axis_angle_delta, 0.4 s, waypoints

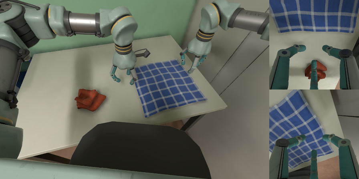R 580 -234 893, -1 0 -100, -64 -76 0, 54, tips 0 -35 146, 30 18 146, -30 17 146. L 468 74 899, 0 1 -100, -64 -77 0, 53, tips 0 35 146, 30 -17 146, -30 -17 146. Base. Camera 101 2 1309, 60 5 -80, 9 -100 0

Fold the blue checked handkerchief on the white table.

right position: 0.0 0.1 0.1; rotation: -0.98 -0.18 0.01 0.2; gripper: 5.4; thumb: 0.0 0.0 0.0; index: 0.0 0.0 0.0; middle: 0.0 0.0 0.0
left position: 0.0 0.1 0.0; rotation: -0.98 -0.20 0.04 0.2; thumb: 0.0 0.0 0.0; index: 0.0 0.0 0.0; middle: 0.0 0.0 0.0
base: 1.5 -5.2 0.6
